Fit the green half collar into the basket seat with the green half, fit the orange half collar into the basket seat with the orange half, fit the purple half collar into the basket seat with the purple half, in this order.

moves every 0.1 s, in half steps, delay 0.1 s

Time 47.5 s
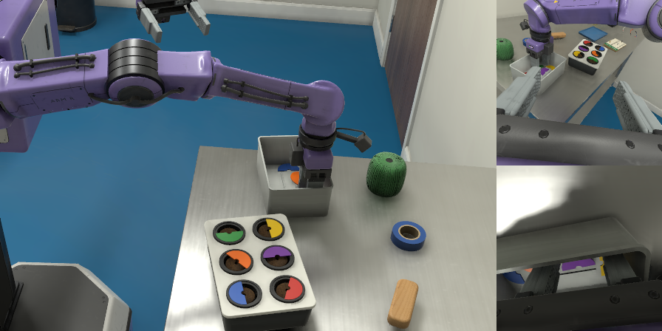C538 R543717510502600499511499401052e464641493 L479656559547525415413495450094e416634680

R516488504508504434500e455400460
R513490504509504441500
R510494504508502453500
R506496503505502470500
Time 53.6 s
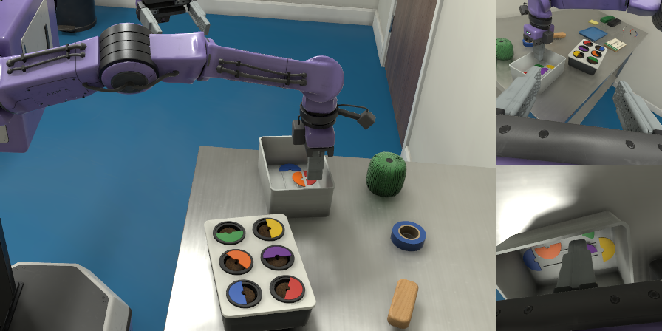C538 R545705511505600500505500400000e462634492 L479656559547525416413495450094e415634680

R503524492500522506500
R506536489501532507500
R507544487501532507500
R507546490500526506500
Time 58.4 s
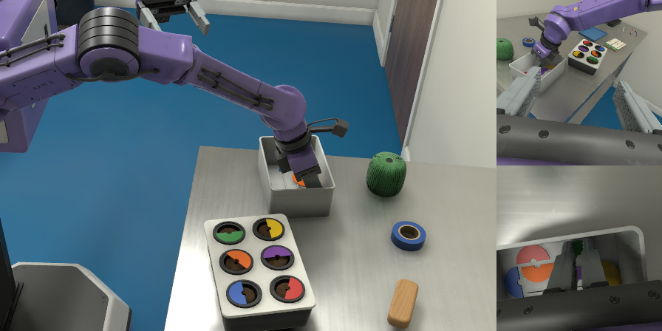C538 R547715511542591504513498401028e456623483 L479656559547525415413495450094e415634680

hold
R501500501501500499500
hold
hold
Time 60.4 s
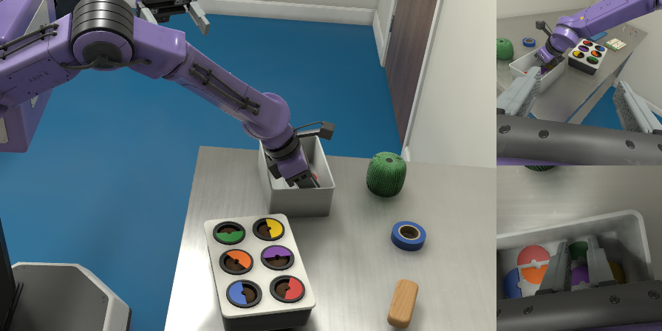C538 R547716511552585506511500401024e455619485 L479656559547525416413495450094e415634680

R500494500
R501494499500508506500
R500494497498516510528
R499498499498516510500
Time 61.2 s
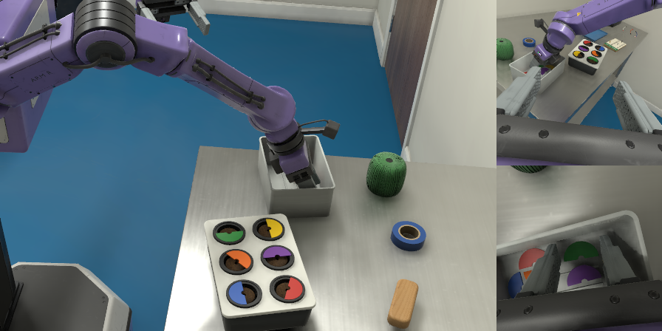C538 R547715511547588501503500400052e455620486 L479656559547525416413495450094e415634680

hold
hold
R500502500500498500500
R500506500
R500508500
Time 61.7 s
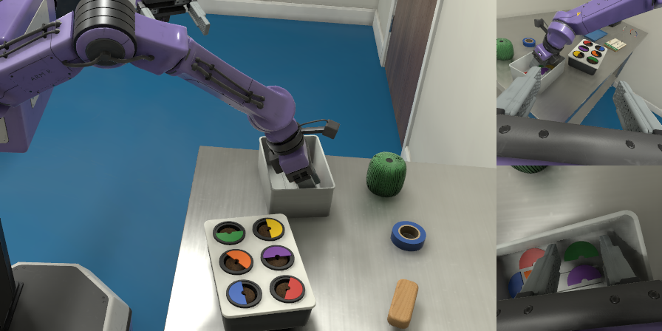C538 R547715511547588502503500400052e455620487 L479656559547525416413495450094e415634680

R500508500
R500508500
R500508500
hold
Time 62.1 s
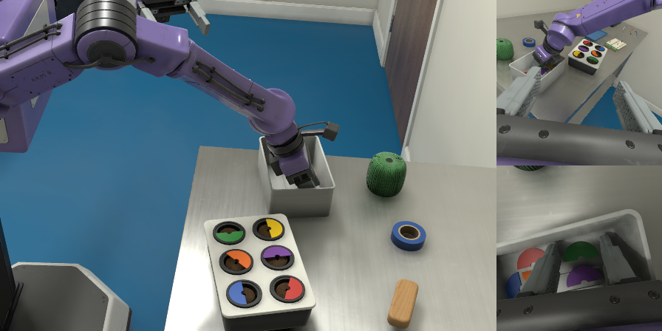C538 R547716511547588502504500400052e455620487 L479656559547525416413495450094e415634680

hold
hold
R500504500500500500497
hold
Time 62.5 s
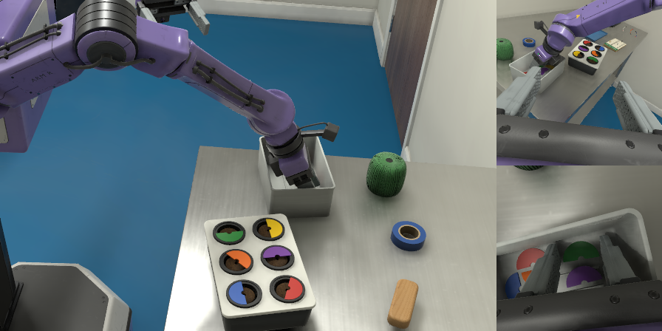C538 R547716511547588502504500400052e456621487 L478656559547525416413495450094e415634680

R500504500500500500497
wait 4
R500500500
R500492500
R499474501
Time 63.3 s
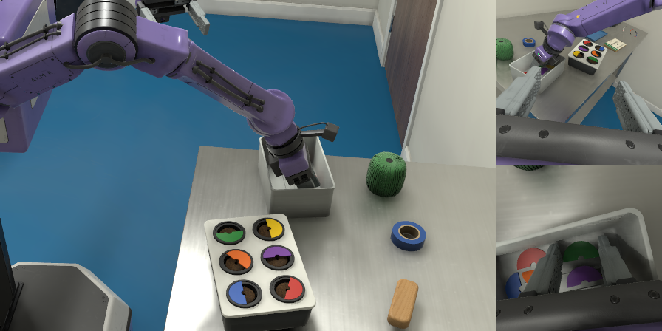C538 R547716511547588502504500400047e456621487 L478656559547525416413495450094e415634680

R497452503
R496426507
R496410507
R499398504
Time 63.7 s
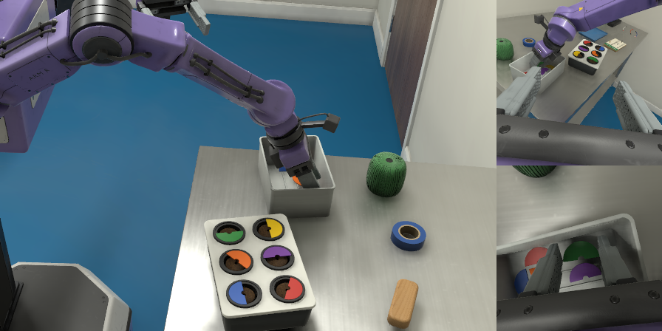C538 R547710511547588502504500400047e453617486 L479656559547525416413495450094e415634680

R499396501e469462491
R500412500
R500436500
R500466500
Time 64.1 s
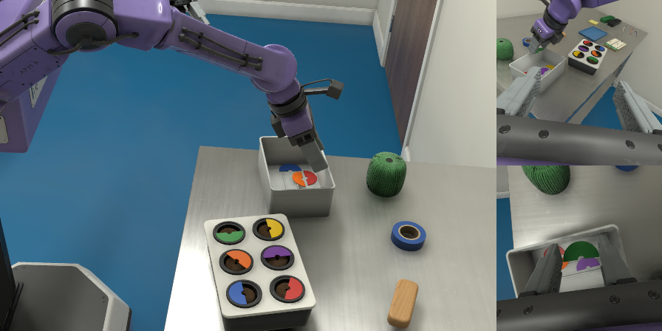C538 R546693512547588502504500400047e448611484 L479656559547525416413495450094e415634680

hold
hold
hold
hold
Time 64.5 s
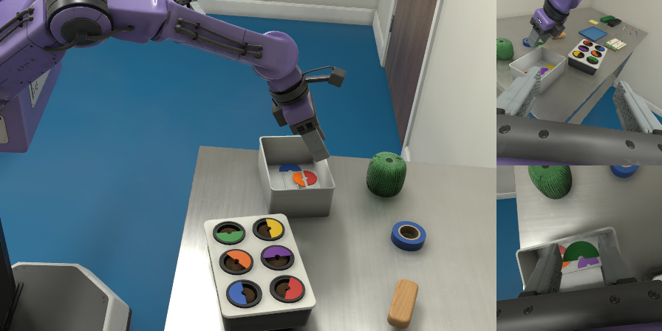C538 R546688512547588502504500400047e447609484 L479656559547525416413495450094e415634680

R492498491496490499500
R480494483490476498500
R464490466483456497500
R450486451476440495500
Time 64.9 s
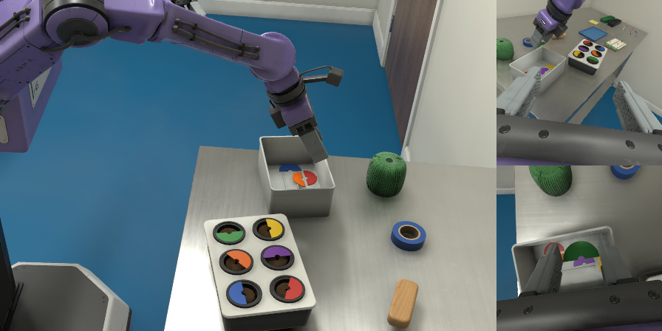C538 R544688509548588503516495401047e445608480 L479656559547525415413495450094e415634680

R439484440470428493500
R436482437469424491500e439482412
R434484438468424490500
R436484440469424491500
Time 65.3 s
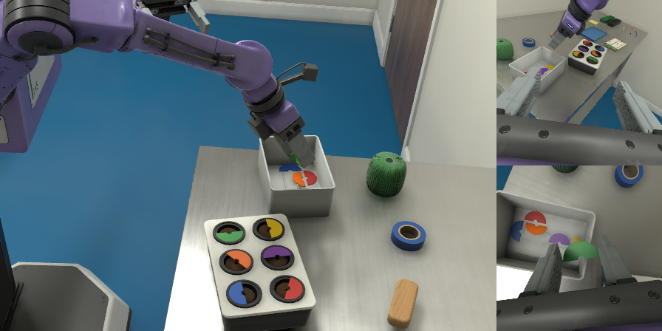C538 R534685500549587508550479416047e437605468 L479656559547525415413495450094e415634680

R436492440473426498500
R436500440481428510500
R437510438491430523500
R439518440500430531500
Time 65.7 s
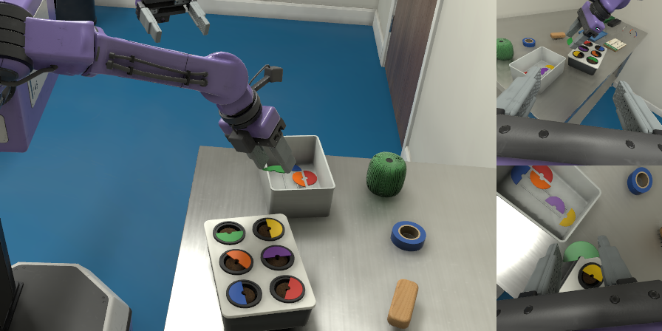C538 R523684490545588517580469449047e427607452 L478656559547525415413495450094e415634680

R440522441508430534500
R438524443514430534500
R437524441519430531500
R440524444522434529500
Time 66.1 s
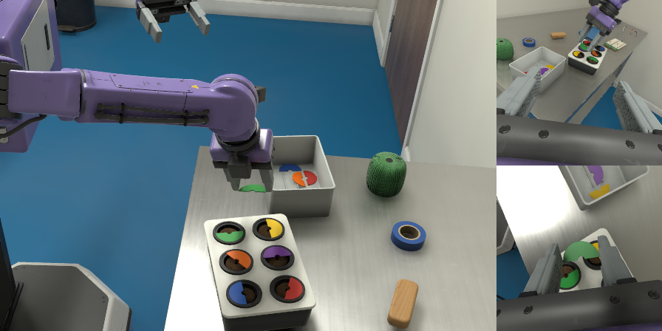C538 R513687480517593533598487486047e424619439 L479656559547525416413495450094e415634680

R450536451522444523500e521536490
R462548464518458519500
R478554480511476511500
R489546491
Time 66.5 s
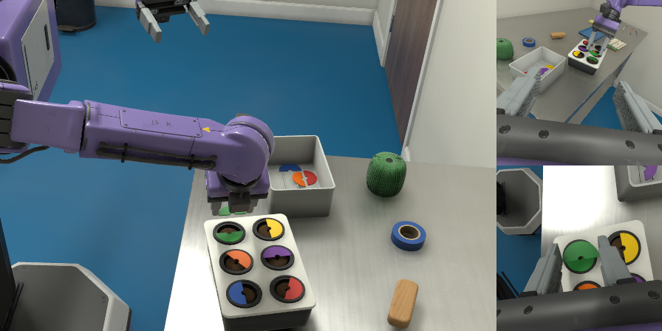C538 R505694472493588546599499517047e427626436 L479656559547525416413495450094e415634680

R497528497
hold
hold
hold
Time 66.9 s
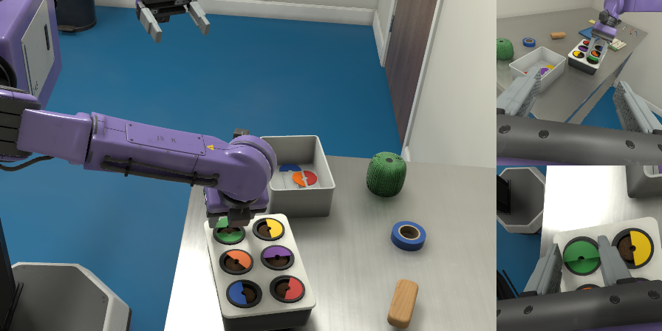C538 R504698472491588547598500519047e429628436 L479656559547525416413495450094e415634680

R500502500
R500506500
R501510501
R501512501500502500500
R501512501
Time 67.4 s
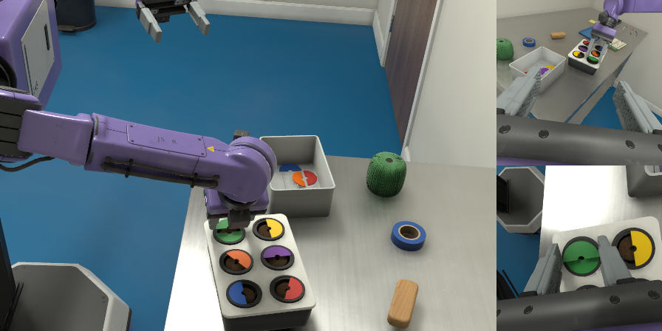C538 R504699472491588547598500519047e429629436 L479656559547525416413495450094e415634680

R500512500
R500512500
R500510500
R500510500
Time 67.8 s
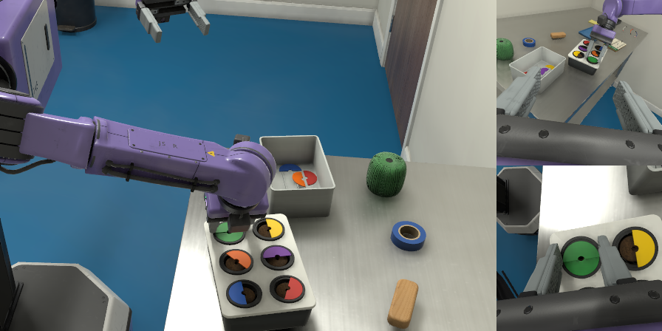C538 R504702472491588547598500518047e429629436 L479656559547525416413495450094e415634680

R500500500
hold
hold
hold
hold
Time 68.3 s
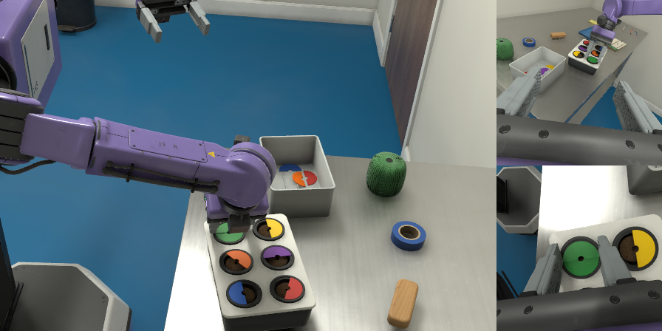C538 R504702472491588547598500518047e429630436 L479656559547525416413495450094e415634680

hold
R500500500500500500507
hold
hold
R499498501
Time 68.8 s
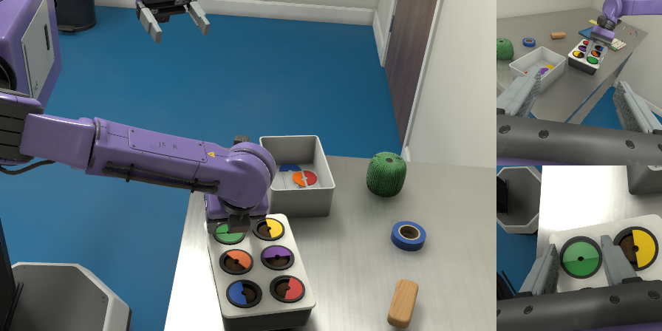C538 R504702472491588547598500518054e429630436 L479656559547525416413495450094e415634680

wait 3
R500496500
R501492499
R503492492
R503494483501500499500
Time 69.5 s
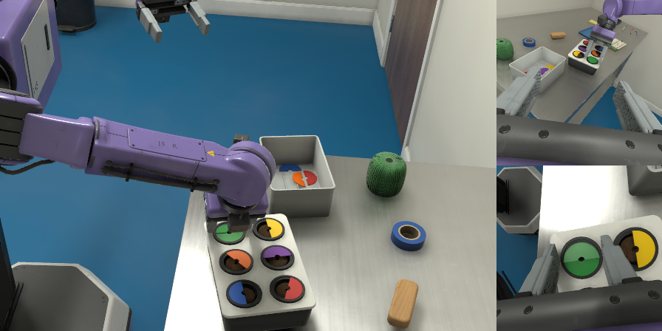C538 R504701472491588547598500518054e429629436 L479656559547525416413495450094e415634680

hold
hold
hold
R500500500500500500497
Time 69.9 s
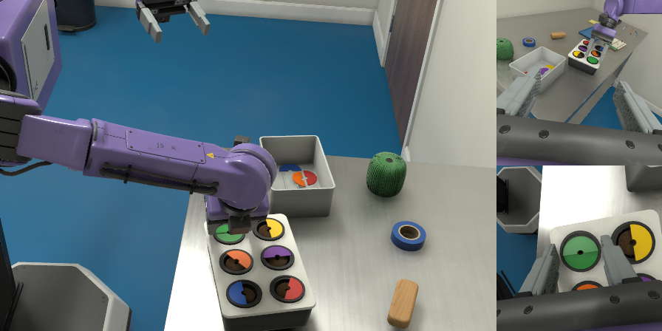C538 R505700470492588548598499518054e429630435 L479656559547525416413495450094e415634680

R500500500500500500496
hold
R500502500500500500497
hold
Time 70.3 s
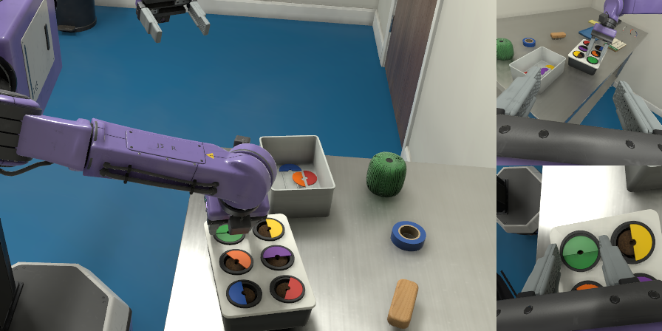C538 R505700470492588548598499518050e429630435 L479656559547525416413495450094e415634680

R500500500500500500497
hold
R500500500500500500497
R500500500
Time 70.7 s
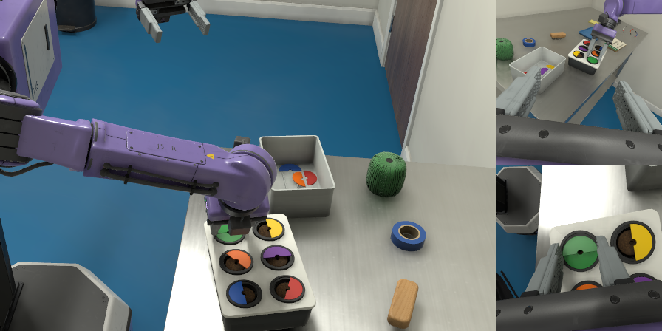C538 R505701470492588548598499518044e429630435 L479656559547525416413495450094e415634680

R500500500500500500497
hold
R500500500500500500497
hold
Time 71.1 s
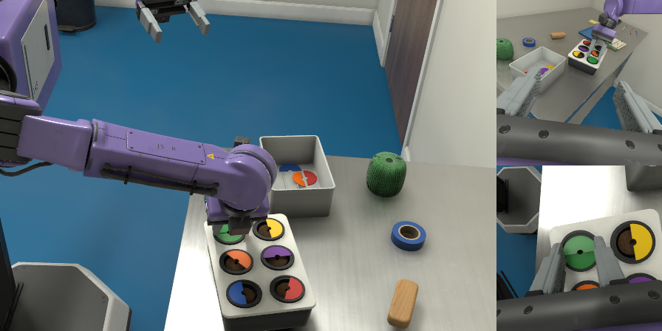C538 R505701470492588548598499518038e429630435 L479656559547525416413495450094e415634680

R500500500500500500497
hold
R500500500500500500497
hold
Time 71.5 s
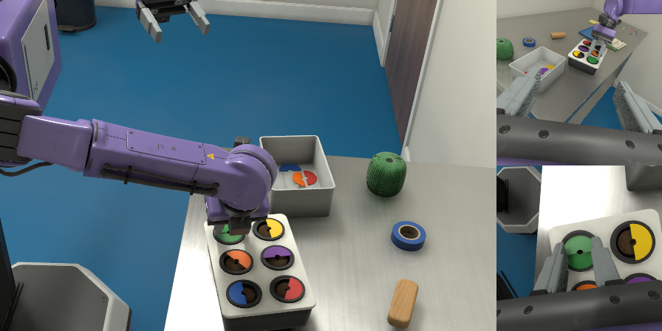C538 R505701470492587548598499518032e429630435 L479656559547525416413495450094e415634680

R500500500500500500497
hold
R500500500500500500497
hold
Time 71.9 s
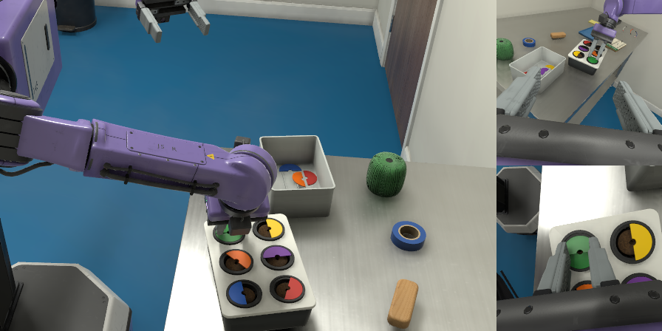C538 R505701470492587548598499518026e429630435 L479656559547525416413495450094e415634680

R500500500500500500497
hold
R499498501500500500497
hold
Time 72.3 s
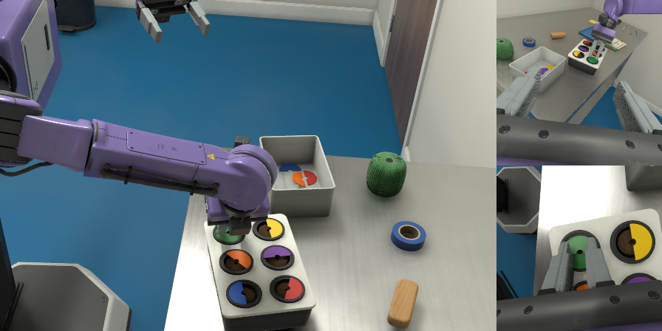C538 R505701470492587548598499518020e429630435 L479656559547525416413495450094e415634680

hold
R500500500
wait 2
R500504500
R500508500
R499508504
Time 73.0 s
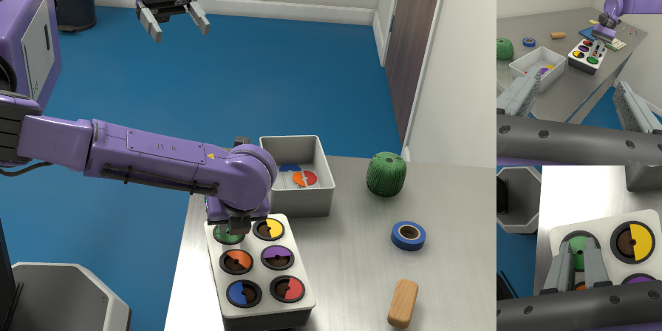C538 R505701470492587548598499518017e429630435 L479656559547525416413495450094e415634680

R498504507
R498500510
R498498510
R498496507
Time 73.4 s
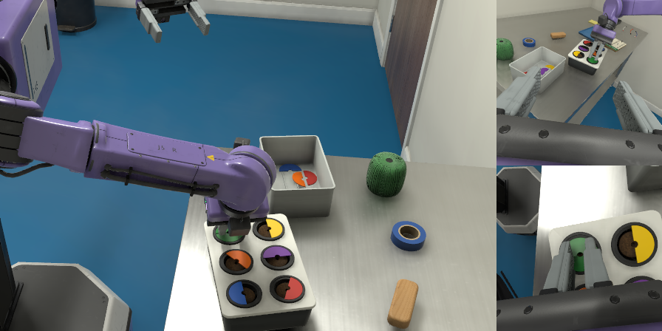C538 R505702471492587548598500518017e429630435 L479656559547525416413495450094e415634680

R499494504
R498494510
R497496517
R497502517
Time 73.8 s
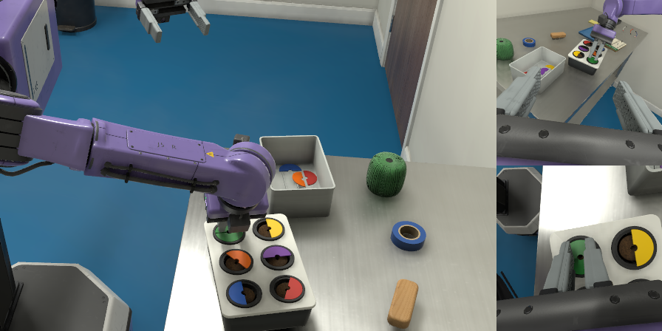C538 R504701472492588548598499518017e429630435 L479656559547525416413495450094e415634680

R497504511
R499506504
R500506500
hold
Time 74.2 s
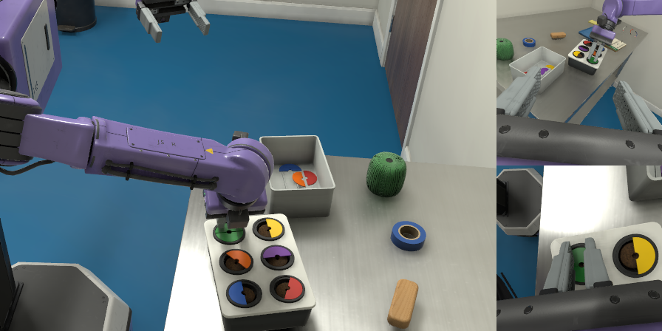C538 R504701474492588548598499518017e429630435 L479656559547525416413495450094e415634680

hold
R500500497
R502494493
R503484480
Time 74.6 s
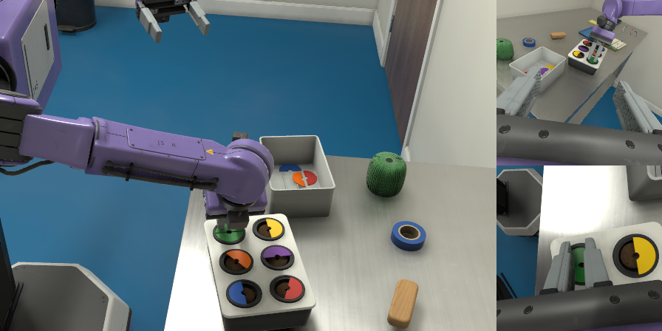C538 R504701474492587548598499518017e429630435 L479656559547525416413495450094e415634680

R506476463
R508474451
R511476445500500500540
R509484455500500500540
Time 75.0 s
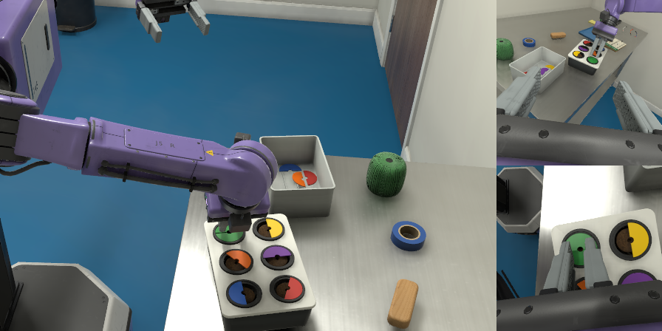C538 R505697467492587548598499518022e428630435 L479656559547525416413495450094e415634680

R507490468499500501540
R503494483499500501511
hold
hold
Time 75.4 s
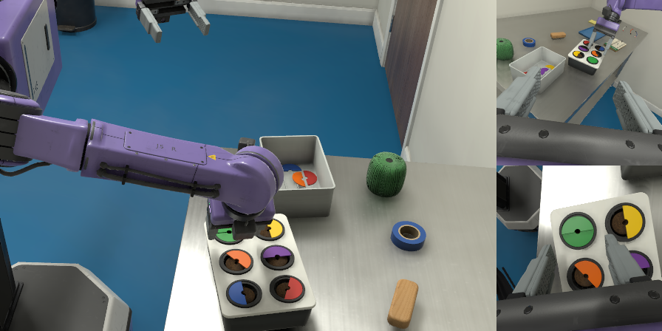C538 R506696462491588547598500518064e429630435 L479656559547525416413495450094e415634680

hold
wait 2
R497510517500500500460
R494518531499500499460
R491526542497500500460e500496503
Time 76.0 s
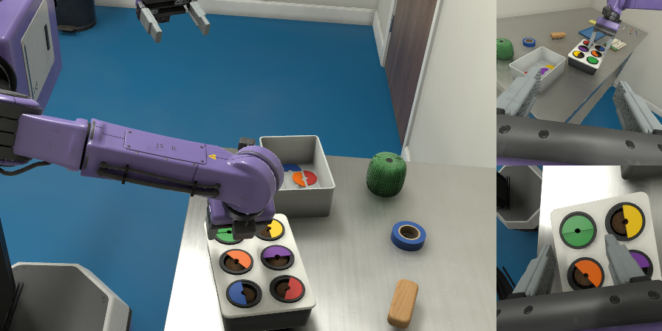C538 R506696463491588547598500518064e429630435 L479656559547525416413495450094e415634680

R491524542497500500482
R494522531
R497516517
R500510506
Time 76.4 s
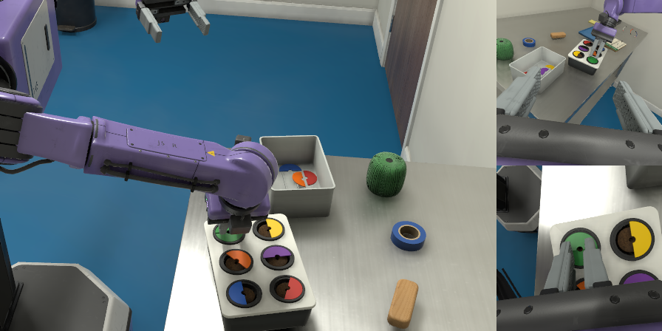C538 R505700470491588546598500518016e429629436 L479656559547525416413495450094e415634680

R500506503
R499502504
R498500507
R497500508
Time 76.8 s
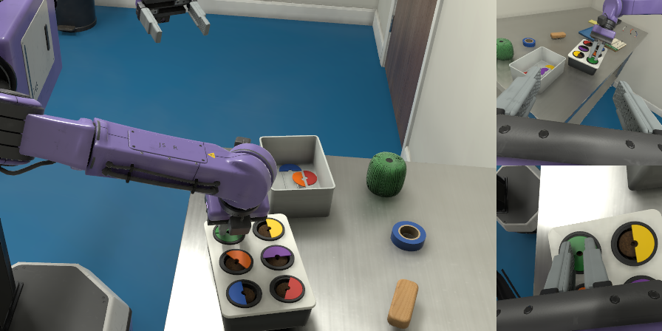C538 R505702471491588546598500518016e429630436 L479656559547525416413495450094e415634680

R498500507
R498500507
R498500507
R498500507
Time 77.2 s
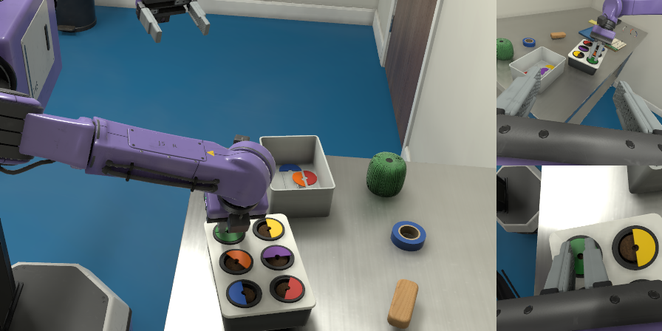C538 R504702472491588546598500518016e429629436 L479656559547525416413495450094e415634680

R498500507
R500502506
hold
hold
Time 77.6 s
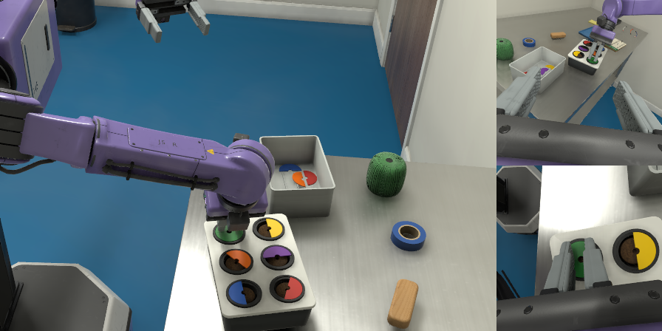C538 R504702473491588546598500518016e429629436 L479656559547525416413495450094e415634680

hold
R500496497
R502486487
R506476466
R509468449500500500540
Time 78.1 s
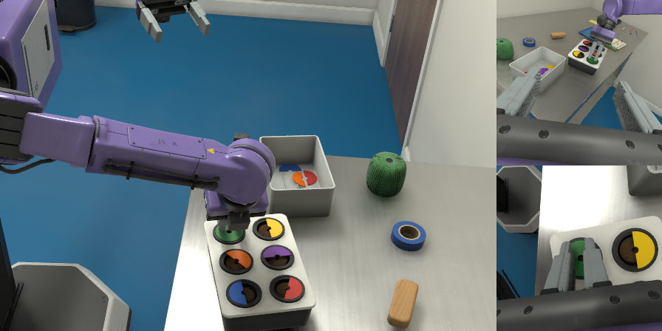C538 R504700471491588546598500518016e429629436 L479656559547525416413495450094e415634680

R511472445500500500540
R509478455500500500540
R505490473500500500512
hold
